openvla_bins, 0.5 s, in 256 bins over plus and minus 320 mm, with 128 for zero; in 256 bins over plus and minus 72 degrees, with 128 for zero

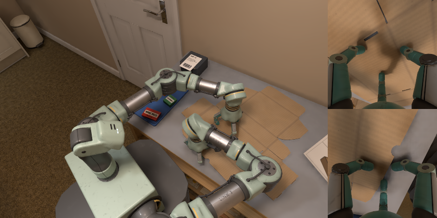R 168 194 1060, 23 55 80, -87 49 -9, 45, tips 0 -30 132, 26 15 132, -25 19 132. L 308 80 1102, 13 61 79, 80 -53 28, 90, tips 0 53 146, 46 -25 146, -46 -29 147. Base. Camera 978, -14 -60 -79

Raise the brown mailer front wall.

129 124 125 155 121 127 81 128 128 128 128 128 128 128 128 128 128 128 128 128 128 128 162 128 128 128 128 128 128 128 129 128 128 128 128
